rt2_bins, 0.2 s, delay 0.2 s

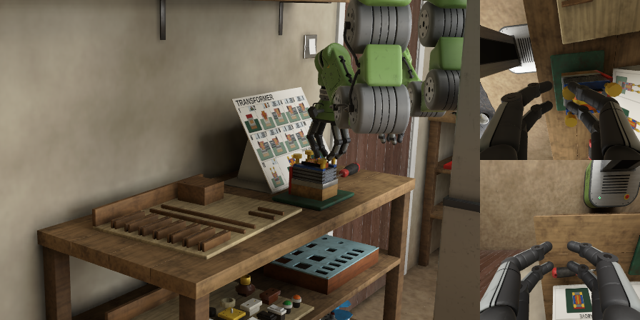R 332 -505 135, 0 0 -100, 0 100 0, 22, tips 18 -19 147, 18 19 147, -18 19 147, -18 -19 146. L 352 -121 146, 0 1 -100, 99 -13 0, 23, tips 18 19 147, 18 -20 146, -18 -20 146, -18 20 147. Base. Camera -513 1476 536, 57 -79 -22, -81 -59 2

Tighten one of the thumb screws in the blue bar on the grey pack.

0 128 128 128 128 128 128 209 128 128 128 128 128 128 128 128 128 128 128 128 128 129 127 128 128 214 208 128 128 128 128 128 128 128 128 128 128 128 128 128 128 128
